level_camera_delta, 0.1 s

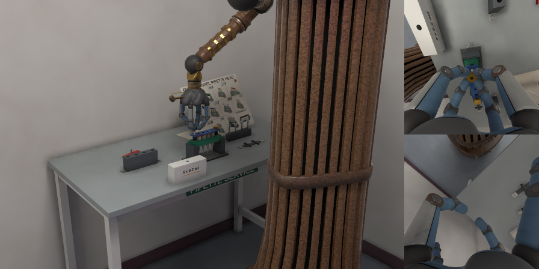R 492 739 2277, 1 100 0, -62 0 79, 32, tips 0 -25 163, 146 0 157, 0 26 163, -146 0 157. L -40 738 2074, 0 100 0, -96 0 29, 19, tips 0 19 178, 19 0 178, 0 -19 178, -20 0 179. Base. Camera 909, 0 35 94, 100 1 0

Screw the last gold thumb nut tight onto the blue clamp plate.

R500500500500500500501t500500500i499500500m500500500r499500500 L499504501500500500485t500491495i486499492m500514492r514500493 B500500500
